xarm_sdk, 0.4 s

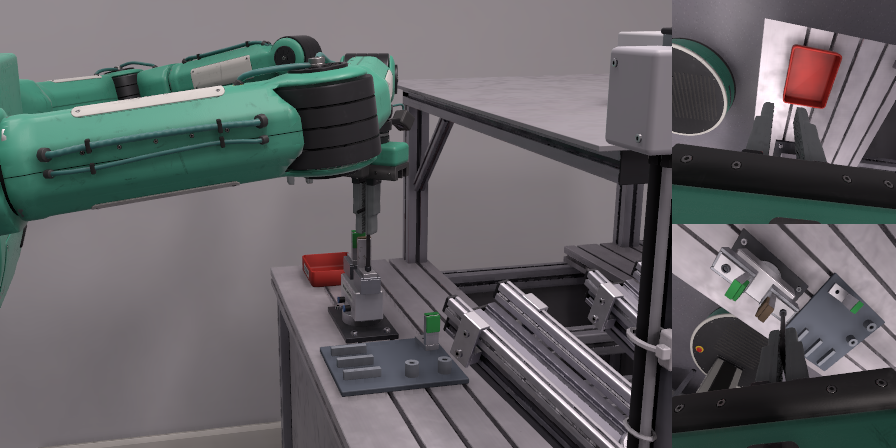R 612 71 172, -1 0 -100, 73 -68 -1, 5. L 575 369 189, 0 -1 -100, 100 -4 0, 22. Base. Camera 289 -1053 473, 23 94 -25, 97 -24 -1
right.set_servo_cartesian([611.7, 71.0, 171.7, -179.7, 0.2, 47.2])
right.set_gripper_position(35)
left.set_servo_cartesian([575.3, 369.4, 188.9, 179.8, 0.5, 87.5])
left.set_gripper_position(168)
base.move(0.0, 0.0, 0.0)

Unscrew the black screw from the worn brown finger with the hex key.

right.set_servo_cartesian([610.6, 72.4, 177.6, -180.0, 0.2, 26.0])
right.set_gripper_position(0)
left.set_servo_cartesian([575.4, 369.9, 188.6, 179.7, 0.5, 87.4])
